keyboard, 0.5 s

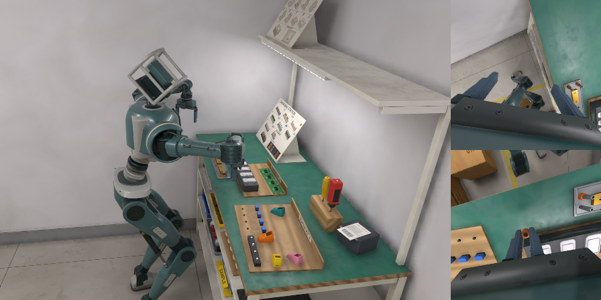R 85 913 1639, 0 100 0, -17 0 99, 15. L -197 814 2173, 1 100 0, 91 -1 -41, 110. Base. Camera 997, 2 42 91, 100 -5 0

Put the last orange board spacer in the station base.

R> a24 r1 w109 x4
